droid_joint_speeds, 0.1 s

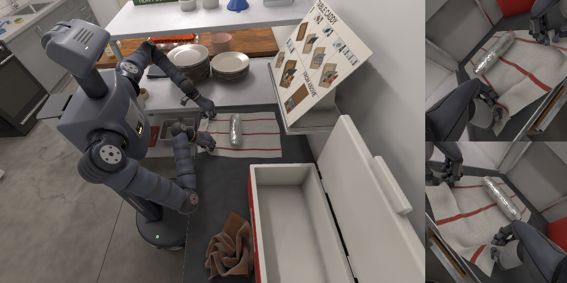R joints 38 12 -81 120 3 -102 75, 364 55 15, 1 1 -100, 99 16 1, 6, tips 16 42 120, 21 59 124, 4 68 124, -13 64 122, -27 66 109. L joints 49 82 -84 129 33 -36 45, 397 276 14, 1 0 -100, -90 44 -1, 10, tips 16 -38 121, 21 -60 124, 4 -65 124, -13 -62 121, -28 -64 109. Torso joints 760. Base. Camera 407 -580 848, 0 62 -78, 99 -11 -9

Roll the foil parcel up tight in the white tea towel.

[0.00, 0.00, 0.00, -0.01, 0.00, 0.01, 0.00, 0.85, -0.004, -0.010, 0.005, 0.000, 0.000, 0.000, 0.000, -0.003, 0.010, 0.000, 0.000, 0.000, 0.000, -0.016, 0.000, 0.00, -0.01, 0.00, -0.01, 0.01, 0.00, -0.01, 0.84, -0.003, 0.012, 0.004, -0.001, -0.010, 0.004, 0.000, 0.000, 0.000, 0.000, 0.000, 0.000, 0.000, 0.000, 0.000, 0.001, 0.000, 0.000, 0.00]
